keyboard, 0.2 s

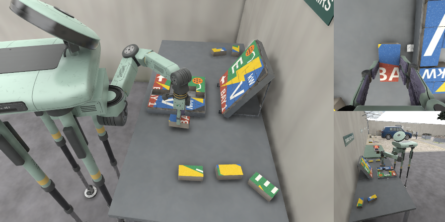R 50 783 742, 0 100 0, 19 0 98, 51. Base. Camera 858, -1 71 71, 100 2 0

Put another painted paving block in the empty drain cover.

> a2 r23 w5 q4 x8
